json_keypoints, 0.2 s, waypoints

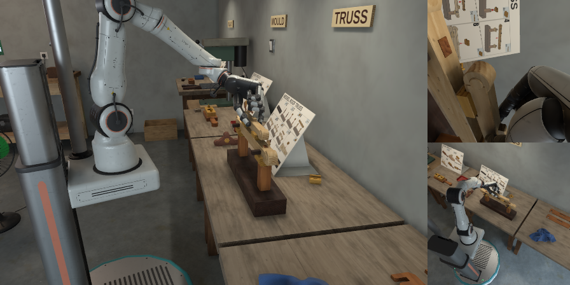R 550 -125 260, -19 -73 -66, 97 -26 0, 9, tips 21 44 177, 22 85 178, 9 63 89, -14 60 79, -31 59 72. Base. Camera -18 -1046 592, 37 86 -36, 91 -41 -2
{"arm": {"points": [573.5, -37.2, 339.3, 536.5, -120.9, 260.3, 564.4, -128.4, 260.5], "thumb": [21.4, 44.3, 176.5], "index": [22.0, 85.4, 178.3], "middle": [9.3, 63.5, 88.8], "ring": [-14.0, 60.3, 79.3], "little": [-30.8, 59.2, 72.0]}, "base": [0.0, 0.0, 0.000]}

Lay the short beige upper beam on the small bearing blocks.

{"arm": {"points": [575.5, -29.5, 335.6, 542.6, -114.3, 256.6, 562.0, -119.5, 256.7], "thumb": [23.4, 65.0, 170.5], "index": [25.0, 65.8, 172.2], "middle": [9.2, 63.5, 88.7], "ring": [-14.3, 60.7, 79.0], "little": [-30.2, 59.1, 72.0]}, "base": [0.0, 0.2, 0.000]}
